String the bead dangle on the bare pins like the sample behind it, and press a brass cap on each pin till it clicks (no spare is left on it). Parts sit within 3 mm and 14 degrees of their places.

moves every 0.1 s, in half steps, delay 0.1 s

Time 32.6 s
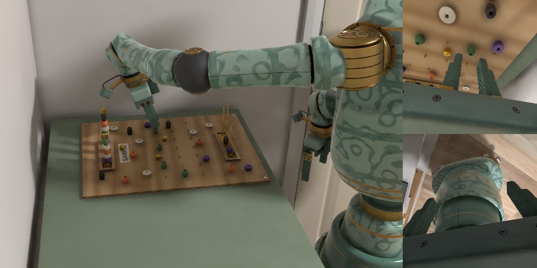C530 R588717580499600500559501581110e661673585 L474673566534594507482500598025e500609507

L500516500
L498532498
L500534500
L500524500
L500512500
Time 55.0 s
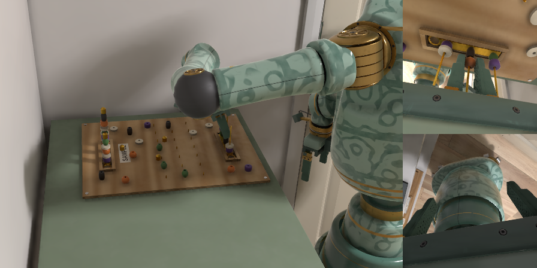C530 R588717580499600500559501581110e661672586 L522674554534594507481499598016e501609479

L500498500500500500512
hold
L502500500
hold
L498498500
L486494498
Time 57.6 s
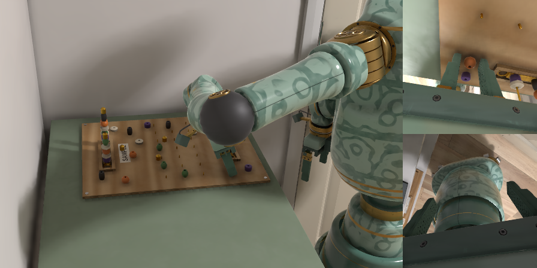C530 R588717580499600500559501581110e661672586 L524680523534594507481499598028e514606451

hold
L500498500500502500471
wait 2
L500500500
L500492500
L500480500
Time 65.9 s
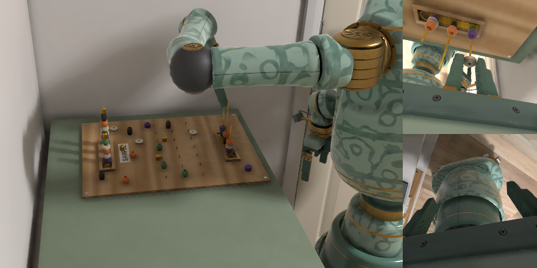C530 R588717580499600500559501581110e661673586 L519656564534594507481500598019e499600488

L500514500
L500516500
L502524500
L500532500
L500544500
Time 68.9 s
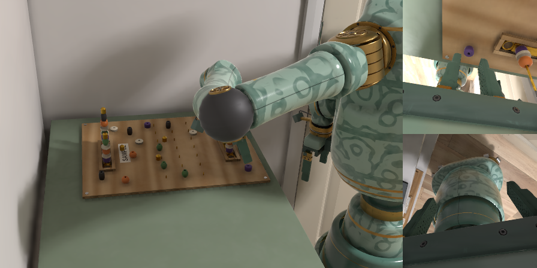C530 R588717580499600500559501581110e661673586 L534673525534594507481499598028e513604451

L504500500
hold
hold
L500518500
L500532500
L502534500
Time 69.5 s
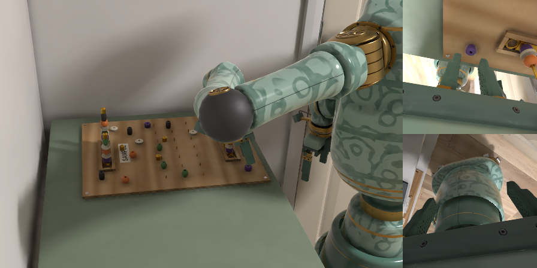C530 R588717580499600500559501581110e661673586 L534676525534594507481499598028e513606452

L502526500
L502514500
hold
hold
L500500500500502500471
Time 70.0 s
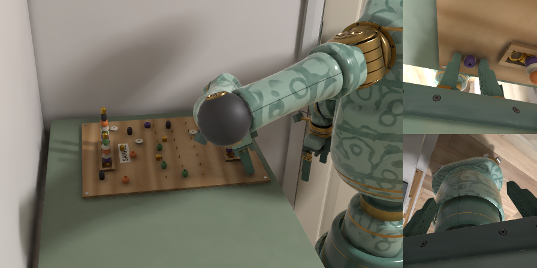C530 R588717580499600500559501581110e661673586 L534680526534594507481499598028e513607453

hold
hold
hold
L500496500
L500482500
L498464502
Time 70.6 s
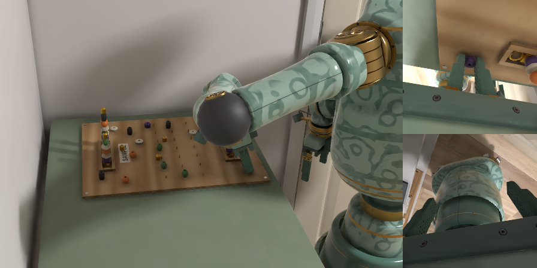C530 R588717580499600500559501581110e661673586 L534680526534594507482500598016e513607452

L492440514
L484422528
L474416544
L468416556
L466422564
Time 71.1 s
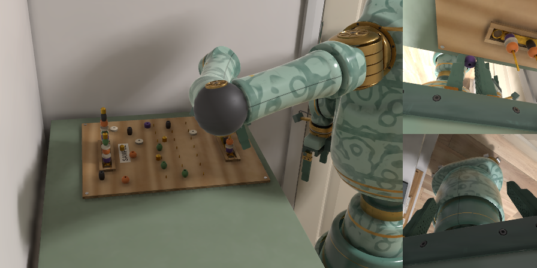C530 R588717580499600500559501581110e661673586 L530662532534594507482499598017e508601458

L464428570
L466438574500498500500
L470450574
L486478558
L500504534
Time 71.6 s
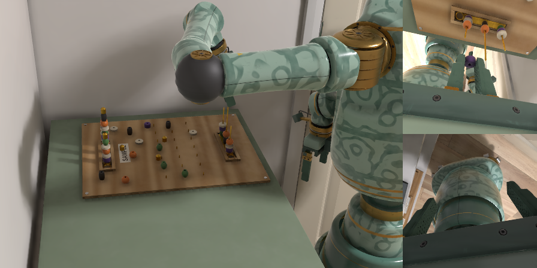C530 R588717580499600500559500581110e661673586 L521645551534594506481500598016e501596476

L504510514
hold
hold
hold
L500506498
L500510498
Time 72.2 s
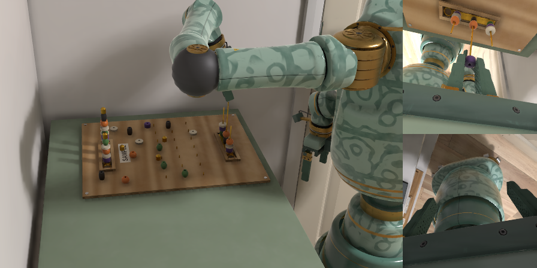C530 R588717580499600500559501581110e661673586 L521647554534594507481500598016e501597478

L500514500
L500516500
L502526500
L502538500
L500550500
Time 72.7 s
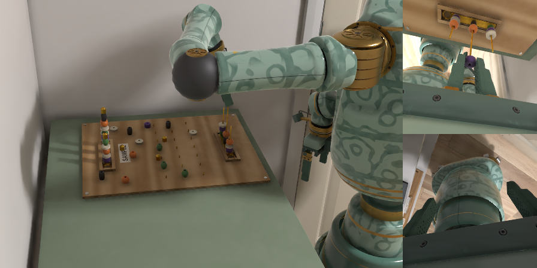C530 R588717580499600500559501581110e661673586 L522652554534594507481500598016e501600478

L500560500
L502560498
L502554498
L500540500
L500524500
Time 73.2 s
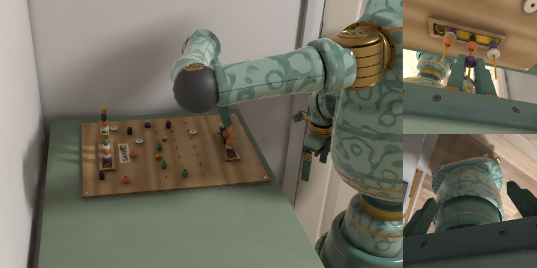C530 R588717580499600500559501581110e661673586 L522667554534594507481500598016e501607479

L500510500
hold
hold
L502498500500502500514
hold
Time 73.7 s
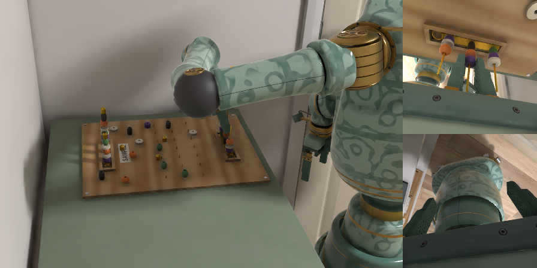C530 R588717580499600500559501581110e661673586 L522670554534594507482500598024e501608479

hold
hold
L498498498
L482494496
L462490494
L432492494500498502500
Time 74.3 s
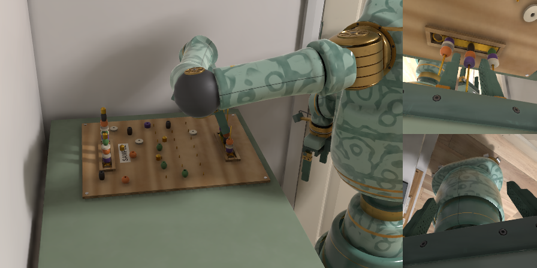C530 R588717580499600500559501581110e661673586 L518669553534594507482500598030e501607478

L404498496500498504500
L390504500498500506500
L388506502498500508500
L388508500498500510500
L388512500498500510500
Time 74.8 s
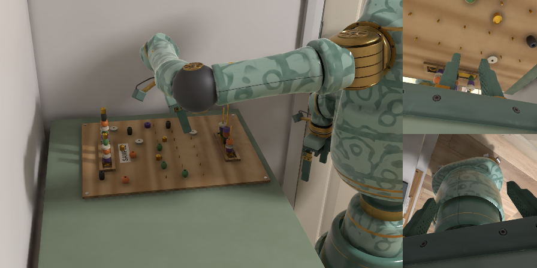C530 R588717580499600500559501581110e661673586 L489670553529595506481500598030e500607483

L388514500498500508500
L394516502498500508500
L420514502500500508500
L448512500
L474506500
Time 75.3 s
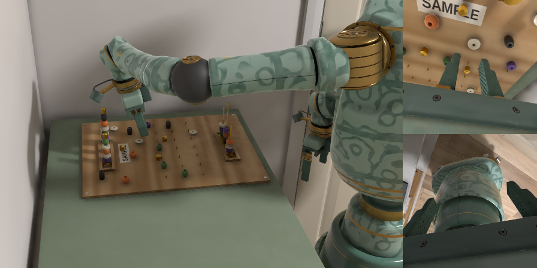C530 R588717580499600500559501581110e661673586 L466673553525597505482500598030e500609497

hold
hold
hold
L500516500
L500532500
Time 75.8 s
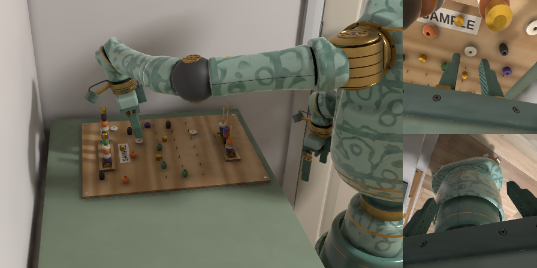C530 R588717580499600500559501581110e661673586 L465675553524597505482499598030e500610498

L502534500
L500524500
L500514500
hold
hold
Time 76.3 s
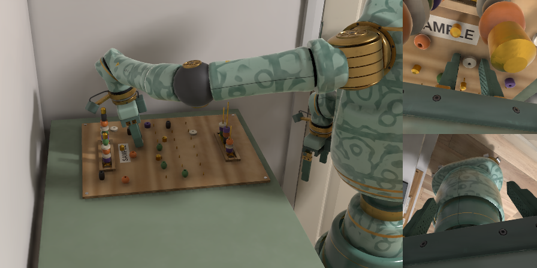C530 R588717580499600500559501581110e661673586 L464681554524597505482499598030e500613499

hold
L502498498500500500469
hold
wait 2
L502490502
L504476502
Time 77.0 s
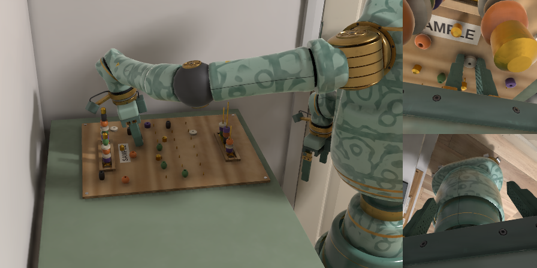C530 R588717580499600500559501581110e661673586 L465680553524597505481499598019e500613499

L524462498
L560456494
L588454490
L600458484
L602462482
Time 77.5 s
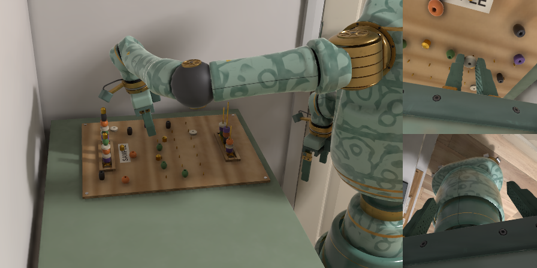C530 R588717580499600500559501581110e661673586 L478670552523597505481499598019e500607484

L604464480
L604466480
L606466480
L606472480
L604476482
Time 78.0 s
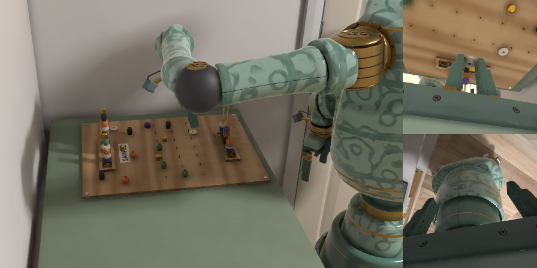C530 R588717580499600500559501581110e661673586 L506661547523597505482499598019e503602471

L590484486
L564494494
L538500498
L516502500
L504500500
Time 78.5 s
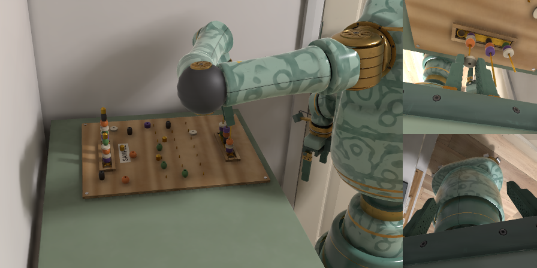C530 R588717580499600500559501581110e661673586 L523659544524597505482500598019e503601470

hold
hold
L500504500
L500510498
L502514498
L502516500
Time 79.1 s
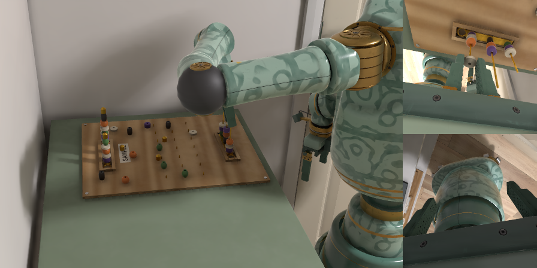C530 R588717580499600500559501581110e661673586 L523660544524597505482500598019e503602470

L500526500
L500536500
L500536500
L502528500
L502514500
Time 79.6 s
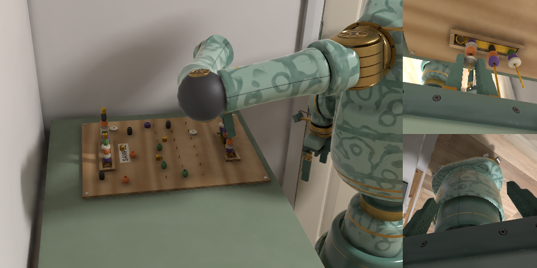C530 R588717580499600500559501581110e661673586 L523668544524597505482500598019e504606470

L500504500
hold
hold
L502498500500500500510
L502498500500500500509
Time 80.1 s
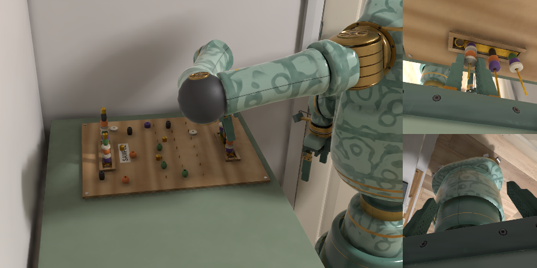C530 R588717580499600500559501581110e661673586 L523670544524597505481500598029e504606470

L498498500
L484494498
L468490500
L446492520
L426498544
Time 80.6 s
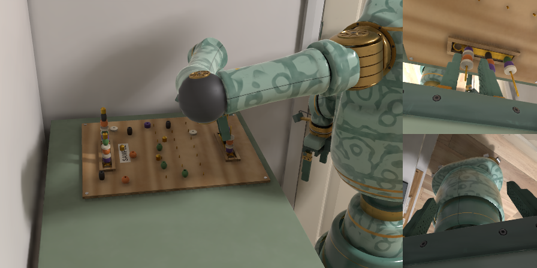C530 R588717580499600500559501581110e661673586 L516668546524597505481500598028e503606471

L420502560
L418506568500500500500
L420510570502500496500
L422512570502500492500
L424514570502500490500
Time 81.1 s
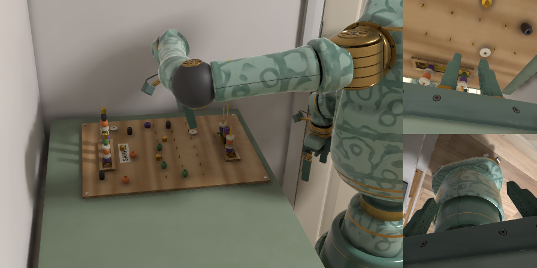C530 R588717580499600500559500581110e661673586 L495670563528596505482500598028e500608492

L430514564502500490500
L446514550502500494500
L468512532
L484506516
hold
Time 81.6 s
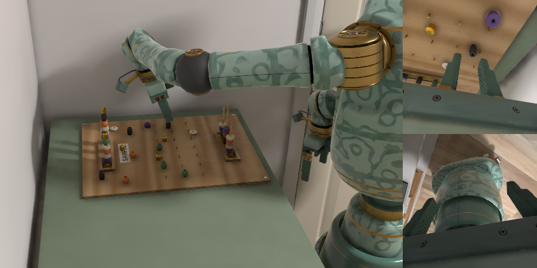C530 R588717580499600500559501581110e661673586 L483673575534594506482500598028e501611510

L500500500502500500500
hold
hold
L502516500
L502530500
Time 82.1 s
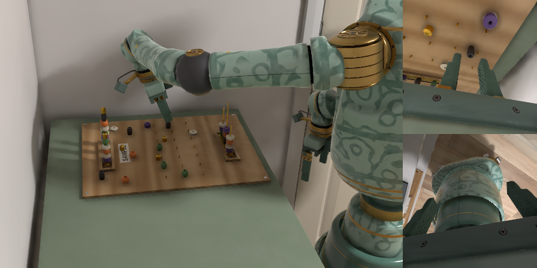C530 R588717580499600500559501581110e661673586 L482675575534594507482499598028e501612510

L502532500
L500522500
L500512500
hold
hold
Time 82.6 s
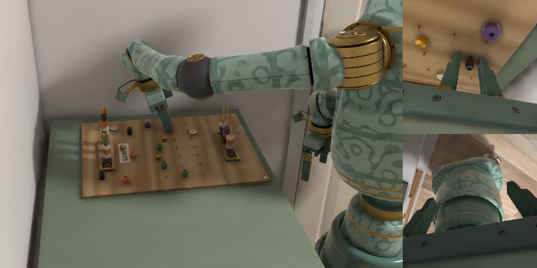C530 R588717580499600500559501581110e661673586 L482680575534594507482499598028e502614511

L500500500500500500472
hold
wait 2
L502496500
L502486500
L506472500
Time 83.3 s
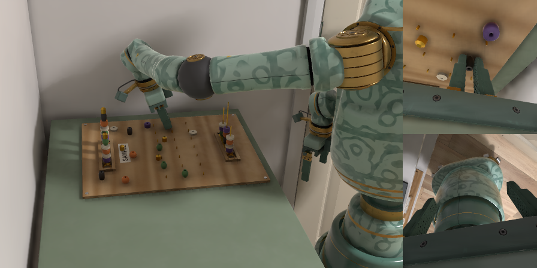C530 R588717580499600500559501581110e661673586 L483680575534594507482499598013e502614511

L532456496
L558446490
L572442480
L578444472
L580446470
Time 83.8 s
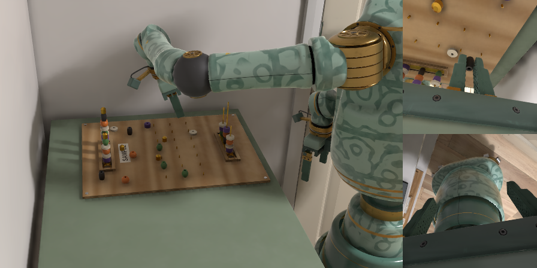C530 R588717580499600500559501581110e661673586 L495667572533594507482499598013e499607498

L580448470
L582456470
L580464472
L562480482
L542494492
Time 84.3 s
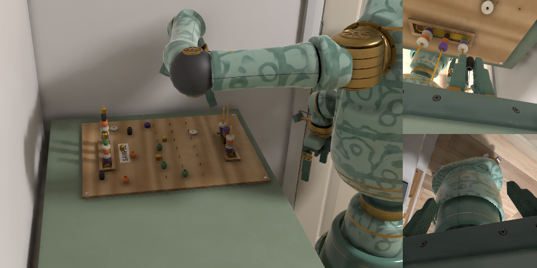C530 R588717580499600500559501581110e661673586 L516656564533594507482499598013e499601488

L522500500
hold
hold
hold
L500502500
L500508500
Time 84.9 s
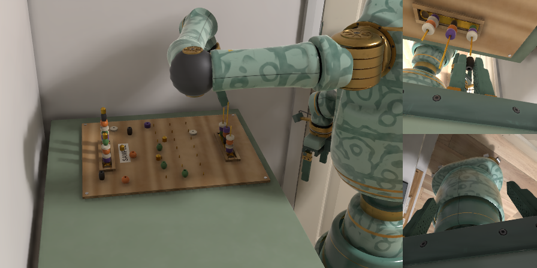C530 R588717580499600500559501581110e661673586 L519656564534594507482500598013e499601488

L500512500
L500516498
L500522498
L500528500
L500536500
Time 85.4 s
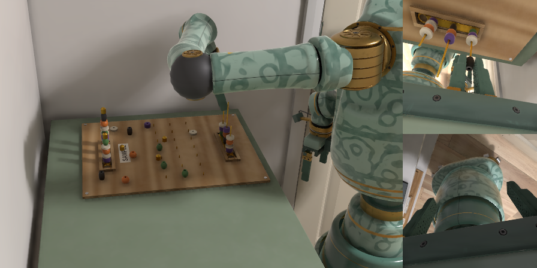C530 R588717580499600500559501581110e661673586 L519660564534594507482500598013e499604488

L500538500
L500532500
L502520500
L502510498
hold
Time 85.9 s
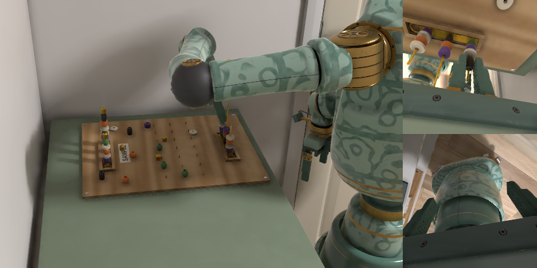C530 R588717580499600500559501581110e661673586 L519668564534594507482500598013e500608488

hold
L500498500
L500498500500500500512
hold
hold
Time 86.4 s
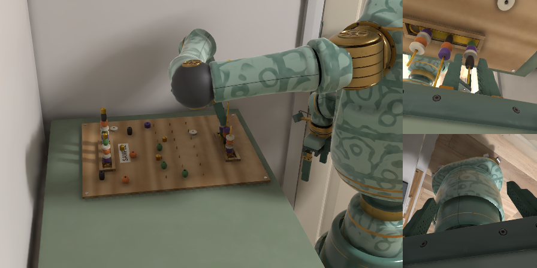C530 R588717580499600500559501581110e661673586 L519668564534594507482500598025e500608488

hold
L498498500
L486494496
L470490486
L458492456
L454498424
L456506404
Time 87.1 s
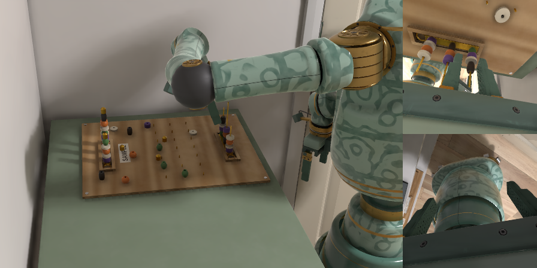C530 R588717580499600500559501581110e661673586 L512667558534594507482499598025e501606480

L458510398
L458512398
L460512398
L464516400
L466516406
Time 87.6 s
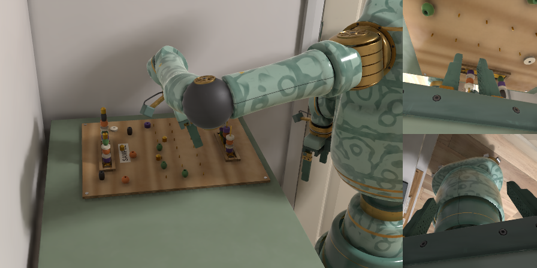C530 R588717580499600500559501581110e661673586 L501670530534594507482499598025e509605458

L474514428
L484512454
L494508478
L498502494
hold
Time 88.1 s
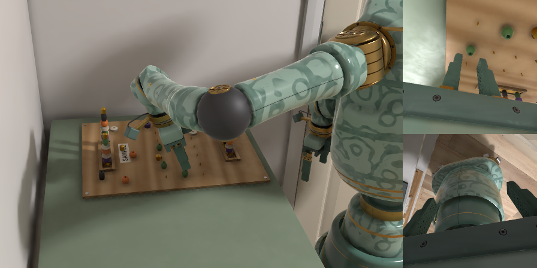C530 R588717580499600500559501581110e661673586 L496673517534594507482499598025e513604452

hold
L500516500
L500530500
L500532500
L500526500
